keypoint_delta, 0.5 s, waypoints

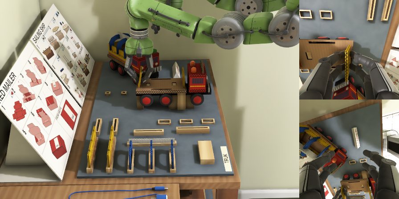R 53 635 1811, -9 100 0, 97 8 -22, 70, tips 19 -43 147, 18 43 147, -18 43 146, -18 -42 147. L -54 712 1557, -3 100 2, -100 -3 2, 0, tips 18 6 145, 18 -9 147, -18 -9 147, -18 6 146. Base. Camera 833, -1 46 89, 100 3 0

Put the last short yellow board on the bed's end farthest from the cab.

R499500500497500502505501500t500500500i500500500m500500500r500500500 L486501500521502499521499499t500487494i500523488m500525487r500479489 B500500500
